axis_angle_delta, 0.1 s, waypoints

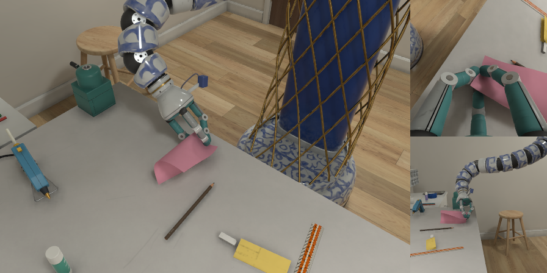R 672 -6 38, -9 72 -69, 99 10 -3, 0, tips 0 -6 147, 8 5 147, -6 3 148. Camera 1129 370 618, -56 -46 -69, -64 77 1

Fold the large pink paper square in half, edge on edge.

position: -0.2 2.4 0.0; rotation: 1.00 0.03 0.00 11.5; gripper: 1.3; thumb: 0.0 1.7 -1.0; index: -2.0 -1.2 -1.4; middle: 2.2 -1.1 -1.5
